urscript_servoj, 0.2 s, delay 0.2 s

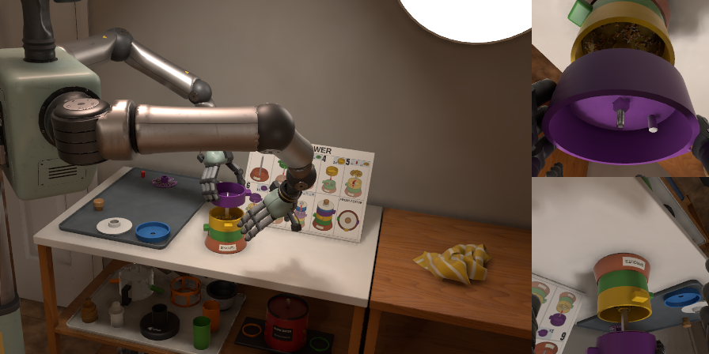R joints 96 30 -125 81 -30 30 -32, 604 -84 168, -4 54 -84, -100 -7 0, 126, tips 0 -75 145, 23 74 147, 0 74 147, -23 74 147. L joints 98 37 -120 92 -41 15 -21, 592 126 182, 7 -41 -91, 98 18 0, 104, tips 0 62 145, 23 -57 147, 0 -60 147, -23 -56 147. Torso joints 844. Base. Camera -217 -1292 937, 51 76 -39, 84 -53 6
servoj([1.6710, 0.5218, -2.1887, 1.4080, -0.5312, 0.5219, -0.5629]) # right
rq_move(0) # right
set_thumb([0.000, -0.075, 0.145]) # right
set_index([0.023, 0.074, 0.147]) # right
set_middle([0.000, 0.074, 0.147]) # right
set_ring([-0.023, 0.074, 0.147]) # right
servoj([1.7111, 0.6432, -2.1003, 1.5984, -0.7201, 0.2699, -0.3677]) # left
rq_move(45) # left
set_thumb([0.000, 0.062, 0.145]) # left
set_index([0.023, -0.057, 0.147]) # left
set_middle([0.000, -0.060, 0.147]) # left
set_ring([-0.023, -0.056, 0.147]) # left
set_torso([0.844])
set_base([0.000, 0.000, 0.0000])

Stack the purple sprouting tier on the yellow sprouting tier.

servoj([1.6257, 0.6202, -2.1117, 1.5426, -0.6665, 0.2383, -0.4063]) # left
rq_move(75) # left
set_thumb([0.000, 0.045, 0.147]) # left
set_index([0.023, -0.048, 0.147]) # left
set_middle([0.000, -0.049, 0.148]) # left
set_ring([-0.023, -0.047, 0.147]) # left
set_base([0.000, 0.000, 0.0002])
